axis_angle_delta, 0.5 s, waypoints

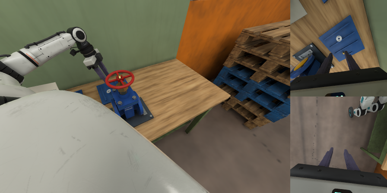R 382 -588 1128, 0 0 -100, 40 92 0, 45. L 359 569 927, 18 -16 -97, 71 71 1, 51. Base. Head 40 49. Camera 130 50 1325, 50 43 -75, 64 -76 0

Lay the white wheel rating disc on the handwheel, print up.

left position: -1.6 3.2 -8.6; rotation: -0.10 -0.07 0.99 23.6; gripper: 4.8
